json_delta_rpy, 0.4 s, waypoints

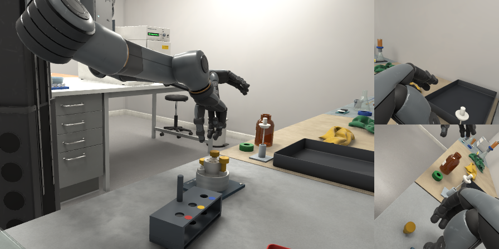R 436 -101 118, 1 -1 -100, 65 76 -1, 33, tips 17 22 123, 26 72 125, 6 72 124, -13 40 67. L 541 152 216, 43 -64 -64, -90 -29 -33, 96, tips 17 13 122, 29 -106 123, 6 -107 125, -18 -107 121. Base. Camera 341 -972 337, 4 98 -21, 100 -3 4

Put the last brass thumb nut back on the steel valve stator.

{"right": {"position": {"x": -6.1, "y": 35.5, "z": -29.4}, "rotation": {"roll": 0.5, "pitch": 0.5, "yaw": 22.9}, "thumb": {"thumb_x": 0.1, "thumb_y": 0.0, "thumb_z": 0.0}, "index": {"index_x": -0.3, "index_y": 0.3, "index_z": 0.1}, "middle": {"middle_x": 0.0, "middle_y": 0.7, "middle_z": 0.1}, "ring": {"ring_x": -0.1, "ring_y": 0.0, "ring_z": 0.1}}, "left": {"position": {"x": 0.2, "y": 0.1, "z": -0.4}}}
